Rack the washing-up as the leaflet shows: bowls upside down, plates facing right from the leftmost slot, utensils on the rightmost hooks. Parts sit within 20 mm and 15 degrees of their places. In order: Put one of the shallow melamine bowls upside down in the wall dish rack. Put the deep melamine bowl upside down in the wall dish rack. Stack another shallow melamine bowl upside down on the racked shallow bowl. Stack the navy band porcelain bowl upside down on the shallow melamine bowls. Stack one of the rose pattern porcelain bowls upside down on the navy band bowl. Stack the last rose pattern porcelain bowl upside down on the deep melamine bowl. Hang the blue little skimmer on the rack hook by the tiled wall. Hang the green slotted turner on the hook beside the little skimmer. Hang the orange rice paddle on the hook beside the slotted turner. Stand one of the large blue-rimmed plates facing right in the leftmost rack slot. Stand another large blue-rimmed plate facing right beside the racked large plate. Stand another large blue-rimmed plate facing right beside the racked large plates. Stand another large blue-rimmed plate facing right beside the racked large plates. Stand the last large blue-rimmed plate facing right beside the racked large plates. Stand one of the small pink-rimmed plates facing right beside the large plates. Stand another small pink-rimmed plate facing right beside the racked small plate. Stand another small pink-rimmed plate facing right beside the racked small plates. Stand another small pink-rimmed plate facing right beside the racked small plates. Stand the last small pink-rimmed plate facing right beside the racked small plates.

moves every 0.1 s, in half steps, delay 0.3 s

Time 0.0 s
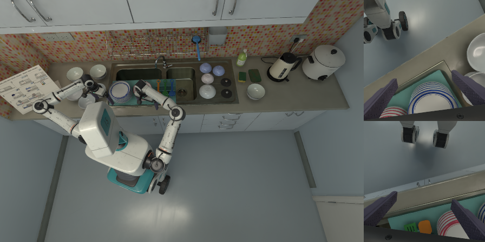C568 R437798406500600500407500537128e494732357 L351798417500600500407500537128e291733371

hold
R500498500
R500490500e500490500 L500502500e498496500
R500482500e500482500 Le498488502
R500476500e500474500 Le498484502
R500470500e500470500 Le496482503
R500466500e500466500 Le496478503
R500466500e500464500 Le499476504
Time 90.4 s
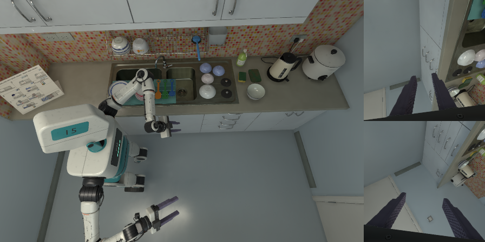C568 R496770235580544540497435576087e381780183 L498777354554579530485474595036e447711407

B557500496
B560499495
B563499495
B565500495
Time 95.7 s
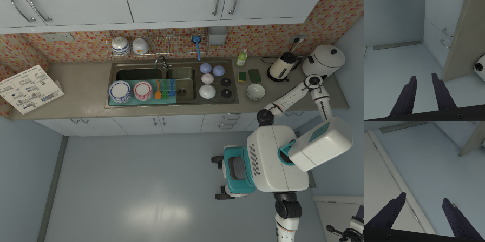C568 R743770226577544546491435576087e631780165 L736777345551579534478474594036e685711393

L498500502 B528502568
B529502572
B530502575
B532502577
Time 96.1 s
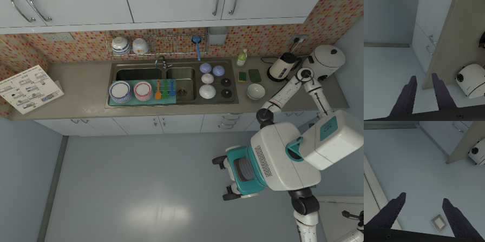C568 R765770253567544560477435573087e665779171 L735777368544579543460474588036e676711405

B533503579
R500500502 B533503581
B533503582
B534502582
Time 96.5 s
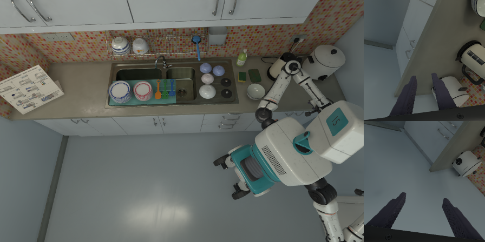C568 R784770292551544574461435565087e706779188 L727777396533579552441474576036e661711418

B534502582
B533503582
B533503582
B533502580
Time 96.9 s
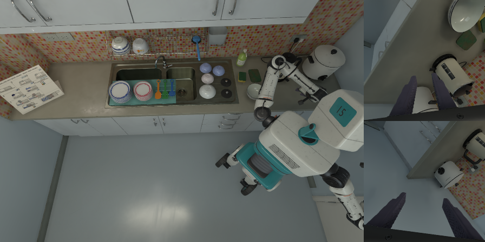C568 R794770337530544585445435553087e744779217 L712777424518579558423474559036e643711429

B532502578
B531502576
B530502574
B529502571
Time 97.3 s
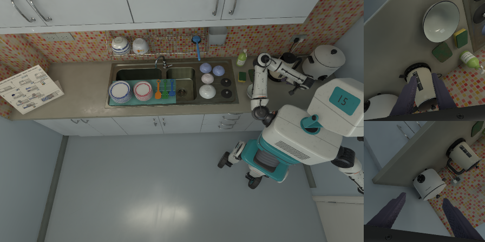C568 R791770383508544589434435538087e774779254 L691777447503579561411474538036e622711433

B528502567
B526502563
L500500500 B524501559
B522501555
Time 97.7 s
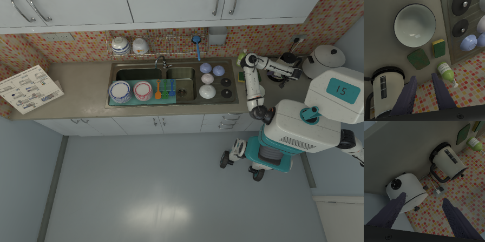C568 R780770423487544589427435522087e792779294 L667777462489579560405474517036e603711433

B521501550
R500500498 B519501545
L502500500 B516500539
R502500498 B513500533
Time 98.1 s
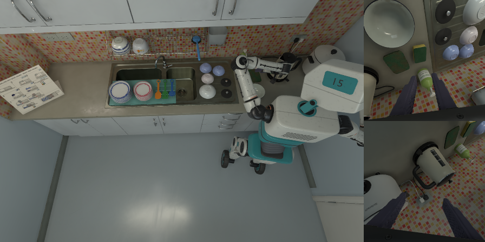C568 R764770451472544585424435508087e799779328 L646777469479579557403474499036e588711430

B511500528
B509500522
B506500515
R502498498 L502500500 B504500509
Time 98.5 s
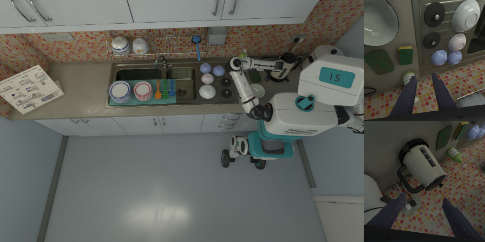C568 R752770468462544581424435499087e801780351 L633777472472579555404474488036e579711427

hold
R502500500
hold
R500500500
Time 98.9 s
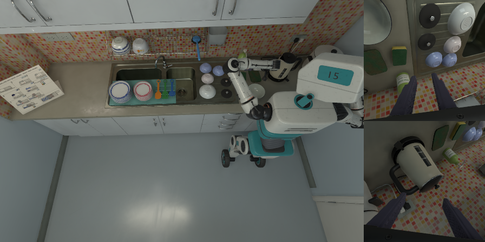C568 R747770473459544580424435496087e800780361 L628777473470579553405474484036e575711425

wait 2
L502500500
L511504494498502500500
L526510487494504499500
L551518475490508500500
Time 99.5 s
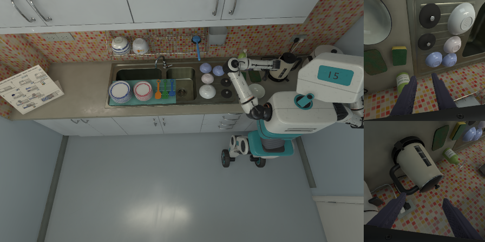C568 R747770473459544580424435496087e800780361 L628777473470579553405474484036e575711425

L571526465488512500500
L588530458484516499500
L597534453481518497500e572506528
L599536451481518497500e577508525
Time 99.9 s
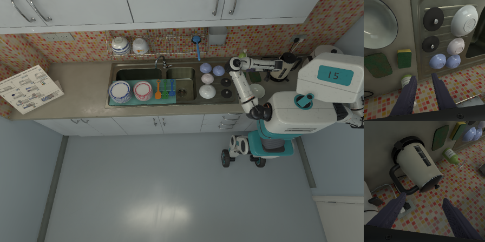C568 R747770473459544580424435496087e800780361 L634779470472581551404474489036e580711428

L599536449481518497500e579514523
L597536449479518497500
L592538454482516499500
L575548463486514498500
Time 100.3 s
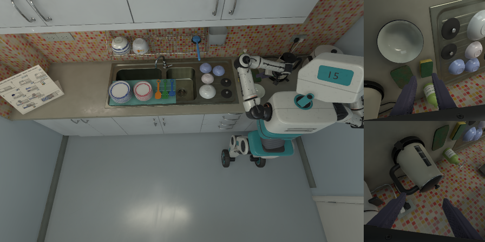C568 R747770473459544580424435496087e800780361 L655787460478588543404474504036e596713434

L556556472489510498500
L532562486493506497500
L513562496
L502548500
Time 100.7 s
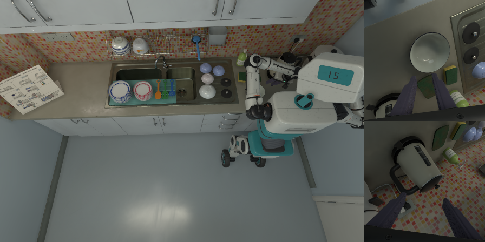C568 R747770473459544580424435496087e800780361 L675796450483593533405476519036e613719438

L498530500
L500514500e500500500
hold
hold
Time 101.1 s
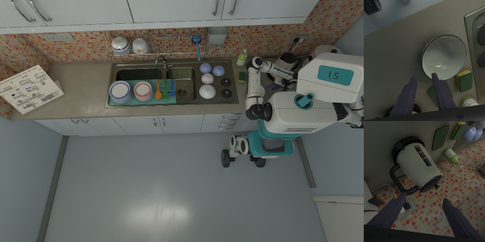C568 R747770473459544580424435496087e800780361 L679809448485594530405477522036e618726440

hold
hold
hold
L500500502
hold
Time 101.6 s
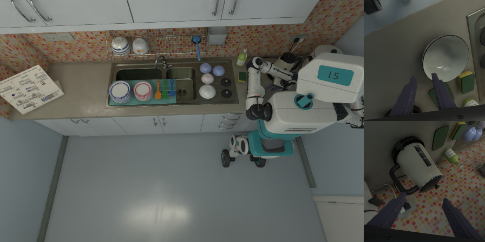C568 R747770473459544580424435496087e800780361 L679810448485594531405478522036e618726440

hold
hold
L498510502
L494524503
L491540506498500500500
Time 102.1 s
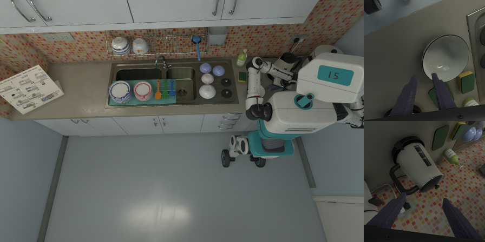C568 R747770473459544580424435496087e800780361 L679810448485594531405478522036e618726440

L491552506
L491550506
L493540505500502500464
L495528505
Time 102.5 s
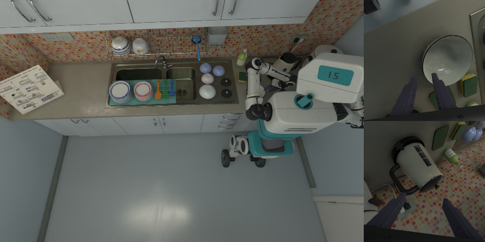C568 R747770473459544580424435496087e800780361 L678817449485594530405478523036e617729440

L496518503
L498508502
hold
hold
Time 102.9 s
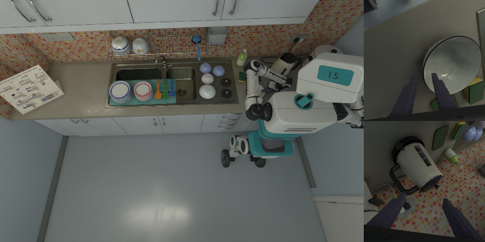C568 R747770473459544580424435496087e800780361 L676825450485594530405477523036e617735441

hold
hold
hold
L500494500
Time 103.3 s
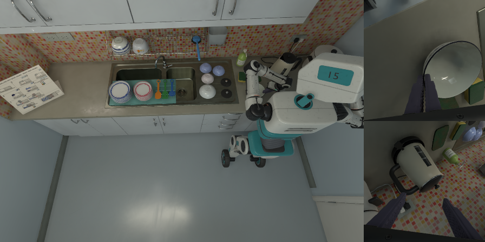C568 R747770473459544580424435496087e800780361 L676825451485594530405477523005e617735441

L500482500500500498500
L498460502499498496500e483470497
L497438505501498494500
L493416509502498487500
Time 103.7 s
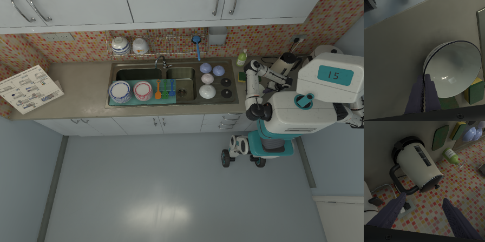C568 R747770473459544580424435496087e800780361 L676825450485594530405478523005e617735441

L488406512501496482500
L480408514500494476500
L472414515501492469500
L462424517499492462500e372490463
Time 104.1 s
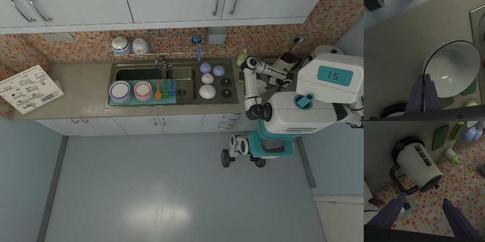C568 R747770473459544580424435496087e801780361 L675810452493595530403486522004e609728440

L452434516501492457500
L446438517500490455500
L446438517500490453500
L447436519500490453500
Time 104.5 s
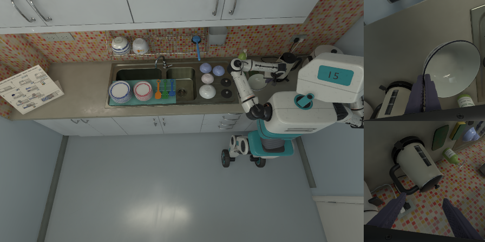C568 R747770473459544580424435496087e800780361 L668792455518594530402514516004e585723434

L445436520500490455500
L444436518500490455500
L444434518500490453500
L442432518500490453500
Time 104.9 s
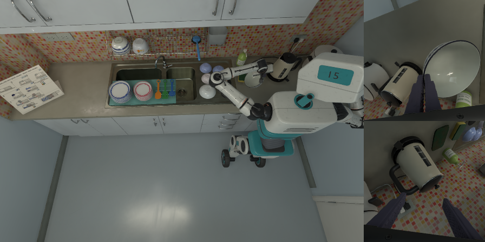C568 R747770473459544580424435496087e800780361 L656778459549581533413549509004e555731416

L443432520500490453500
L443432520500490453500
L443432520500490453500
L444436518501490457500
